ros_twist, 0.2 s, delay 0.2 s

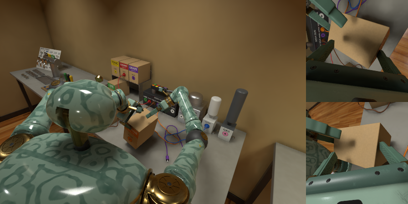R 591 -46 218, -33 72 -61, 91 7 -42, 110. L 517 18 224, 52 -20 -83, -77 30 -56, 110. Base. Camera -102 -246 732, 83 22 -51, 29 -96 4

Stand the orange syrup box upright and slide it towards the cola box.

right_twist: {linear: {x: 0.000, y: 0.000, z: 0.000}, angular: {x: 0.00, y: 0.00, z: 0.00}}
right_gripper: {position: 0.108}
left_twist: {linear: {x: 0.000, y: 0.000, z: 0.000}, angular: {x: 0.00, y: 0.00, z: 0.00}}
left_gripper: {position: 0.109}
cmd_vel: {linear: {x: 0.000, y: -0.002}, angular: {z: -0.01}}
